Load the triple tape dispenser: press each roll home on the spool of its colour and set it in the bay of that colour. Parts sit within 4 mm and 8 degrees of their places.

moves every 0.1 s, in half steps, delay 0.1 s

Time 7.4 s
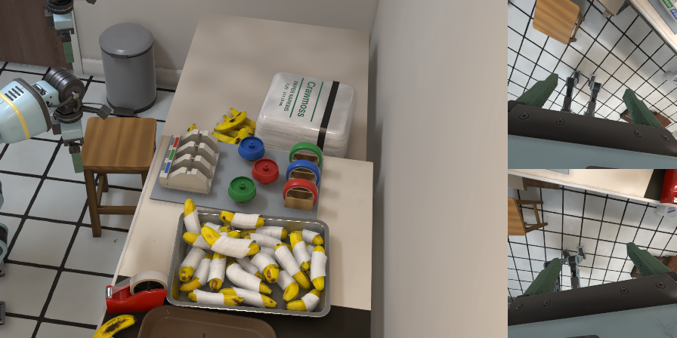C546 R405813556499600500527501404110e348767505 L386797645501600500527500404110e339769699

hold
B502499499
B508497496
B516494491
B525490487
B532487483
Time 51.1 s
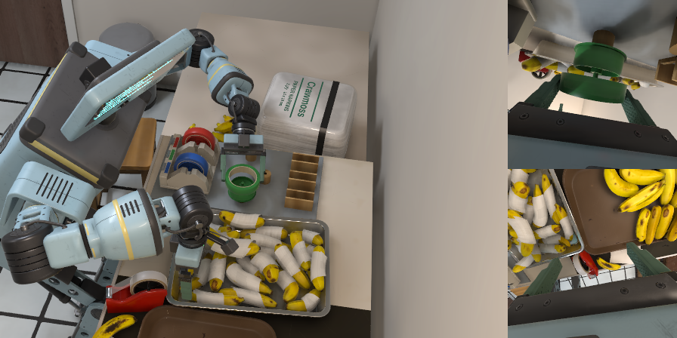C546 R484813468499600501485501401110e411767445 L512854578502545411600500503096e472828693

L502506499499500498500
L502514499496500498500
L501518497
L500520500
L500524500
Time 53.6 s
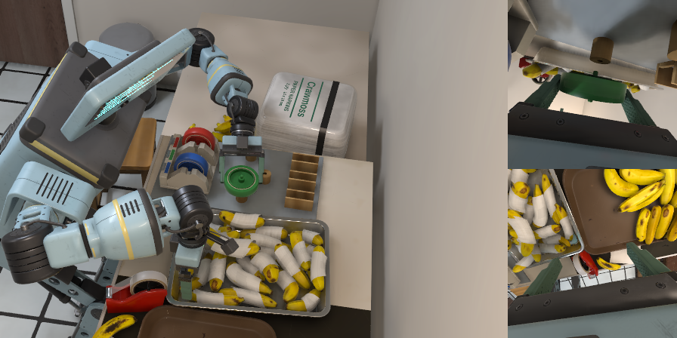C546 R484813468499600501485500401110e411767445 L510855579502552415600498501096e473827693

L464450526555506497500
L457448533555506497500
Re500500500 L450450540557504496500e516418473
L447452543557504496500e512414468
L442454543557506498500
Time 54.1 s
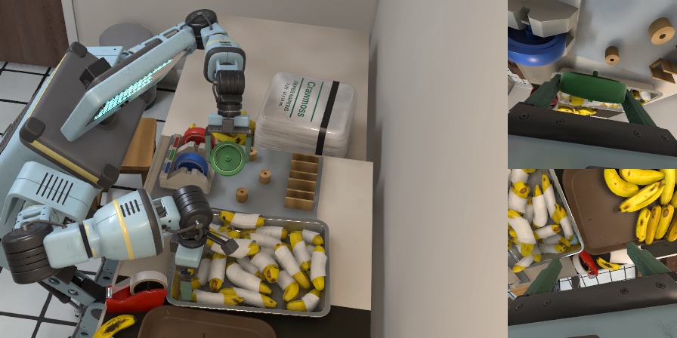C546 R484813468499600501485500401110e411767445 L499842587502587450600495496096e477806688

L441460544557506498500
L442468543557506498500
L444476542557506498500
L447488540557506498500
L455500537557506498500e512448432
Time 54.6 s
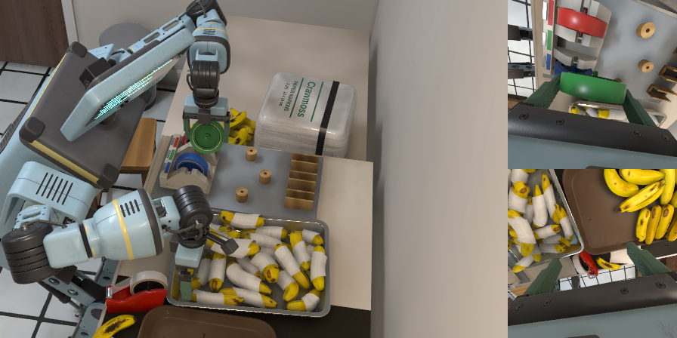C546 R484813468499600501485500401110e411767445 L484833599504600500599496489096e480787677

L462516530557506498500e517458424
L471530524552506499500e521474419
L481538515538504499500
L488540508519502499500
L495526503
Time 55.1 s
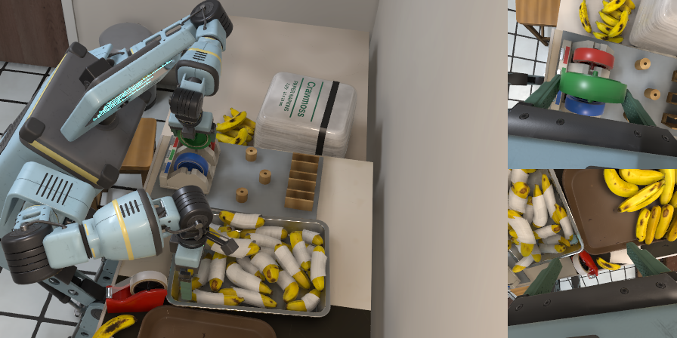C546 R484813468499600501485501401110e411767445 L476840605506591542599500484096e485778658

hold
L500500500500500500500
hold
L500502500
L501514502
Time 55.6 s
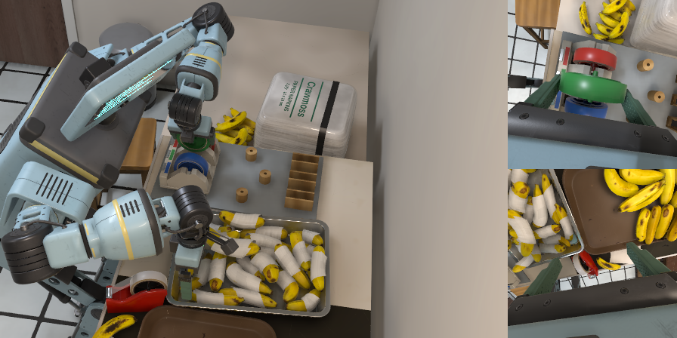C546 R484813468499600501485501401110e411767445 L476842605507590543599500484096e486780656

L502530503498500501500
L503544501
L500548500
L500542500
L500536500e507514493
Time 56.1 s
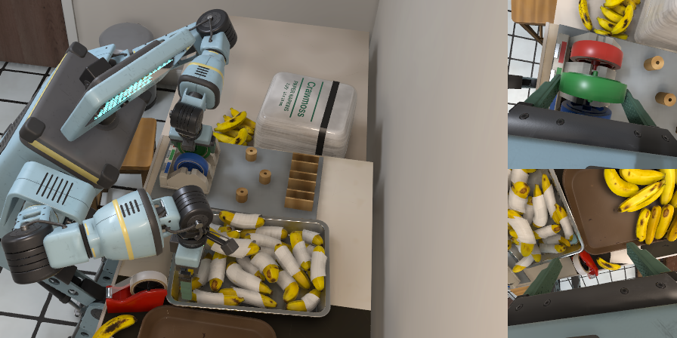C546 R484813468499600501485501401110e411767445 L476852606506590542599501484096e489785656

L500530500
L499528498
L500524500
L500518500
L500510500
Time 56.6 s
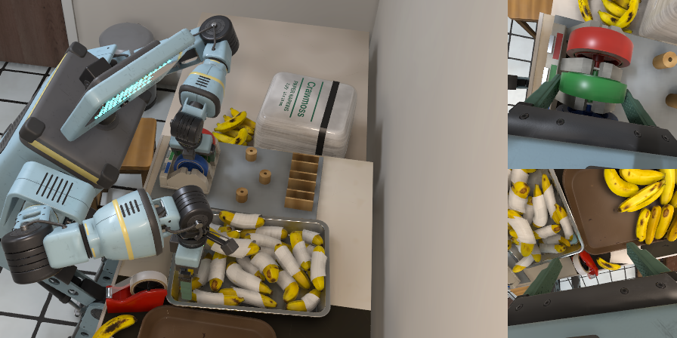C546 R484813468499600501485501401110e411767445 L476859606506590542599501484096e491789654

hold
hold
L500502500500500500510
hold
L500500500
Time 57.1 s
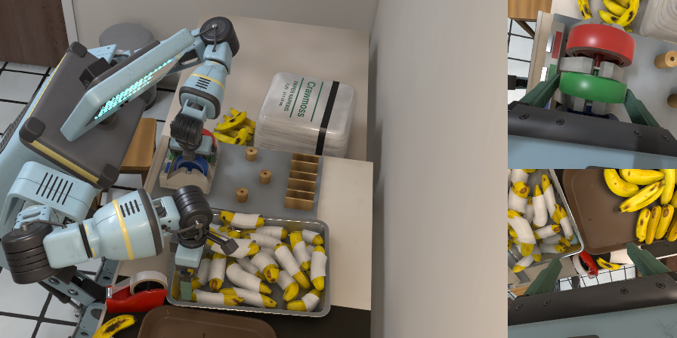C546 R484813468499600501485501401110e411767445 L476860606506590542599501484106e491790654

hold
L500490500
L500474500
L500448500
L500418500e477454513
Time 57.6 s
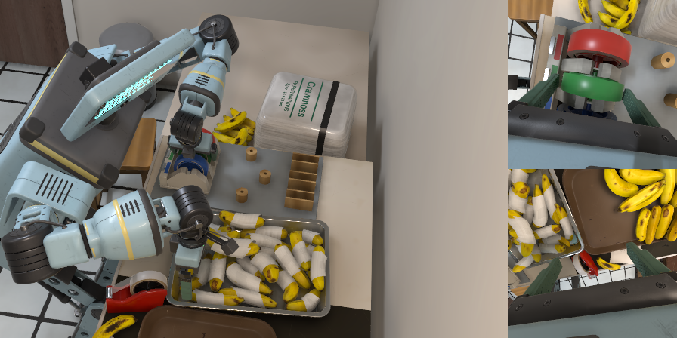C546 R484813468499600501485501401110e411767445 L476856606506590542599501484106e491788654

L491400501500500500504e469440515
L478396503e467442512
L474412505e471452510
L481440503
L489466502
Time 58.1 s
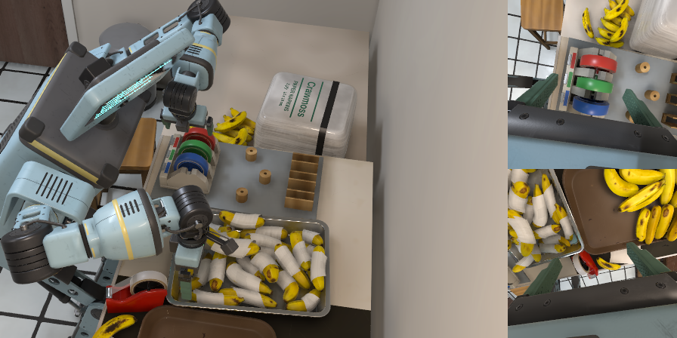C546 R484813468499600501485501401110e411767445 L472832606507591542599500484110e483775658

hold
L500498500
hold
hold
hold
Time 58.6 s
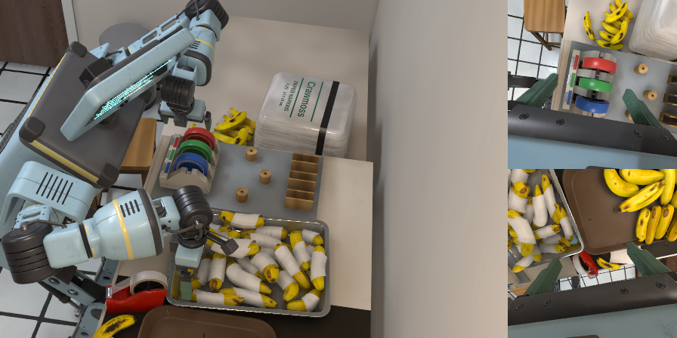C546 R484813468499600501485500401110e411767445 L471829606506590542599501484110e482773658

hold
hold
hold
hold
hold
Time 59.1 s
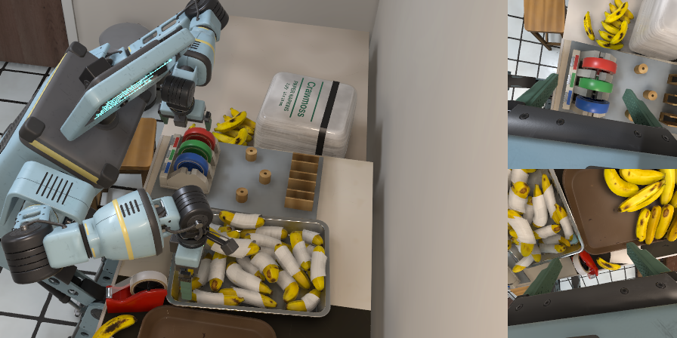C546 R484813468499600501485501401110e411767445 L471829606506590542599501484110e482773658

done
